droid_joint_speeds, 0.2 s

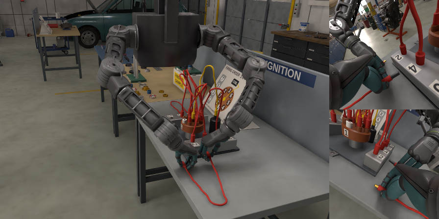R joints 73 18 -109 56 -46 56 101, 531 -44 820, -15 -3 -99, -17 99 0, 10, tips 15 37 124, 20 62 126, 4 62 126, -12 57 122. L joints 67 26 -90 65 -67 61 113, 538 65 854, -14 3 -99, 9 100 1, 9, tips 16 -34 123, 22 -58 125, 5 -58 125, -13 -56 122. Torso joints 406. Base. Camera 1491 -376 1500, -89 23 -39, 24 97 2

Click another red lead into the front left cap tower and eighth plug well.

[0.07, 0.12, -0.03, 0.23, -0.03, -0.06, 0.09, 1.00, 0.000, 0.000, 0.000, 0.000, 0.000, 0.000, 0.000, 0.000, 0.000, 0.000, 0.000, 0.000, 0.00, 0.00, 0.00, 0.00, 0.00, 0.00, 0.00, 1.00, 0.000, 0.000, 0.000, 0.000, 0.000, 0.000, 0.000, 0.000, 0.000, 0.000, 0.000, 0.000, 0.001, 0.000, 0.000, 0.00]
